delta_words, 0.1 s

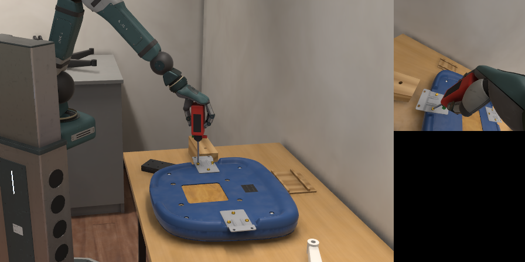R 20 565 1641, 5 100 4, 98 -4 -18, 36, tips 16 20 124, 21 70 125, 4 71 125. Base. Camera 787, 1 34 94, 100 -3 0

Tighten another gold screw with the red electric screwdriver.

R left 1 down 4 near 2 cw 1 tipleft 1 close 15t503538486i499474490m501487496 B500500500
